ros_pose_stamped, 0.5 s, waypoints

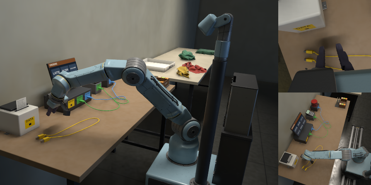R 677 262 95, 48 0 -88, 0 -100 0, 28. Base. Camera -111 1137 583, 34 -89 -31, -93 -37 6
pose: {position: {x: 0.6771, y: 0.2620, z: 0.0950}, orientation: {x: -0.969, y: 0.001, z: -0.248, w: 0.000}}
gripper: {position: 0.0279}
base: {forward: 0.0000, left: 0.0000, turn_left: 0.000}

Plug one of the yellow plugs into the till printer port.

pose: {position: {x: 0.6776, y: 0.2606, z: 0.0952}, orientation: {x: -0.969, y: 0.002, z: -0.247, w: 0.000}}
base: {forward: 0.0012, left: 0.0548, turn_left: 0.000}
